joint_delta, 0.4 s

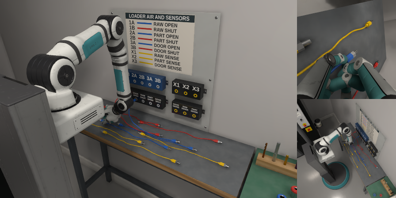R joints -8 70 107 -85 -47 77, 468 242 911, 1 73 -68, 95 20 22, 14, tips 0 -10 146, -13 4 120, 15 22 108, -6 6 148, 20 7 92. Torso joints 933. Base. Camera -322 -642 1646, 73 51 -46, 56 -83 -4

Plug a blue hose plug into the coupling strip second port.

R488421592658519479486t500509495i499500498m500500500r505485491l500500501 B500500500
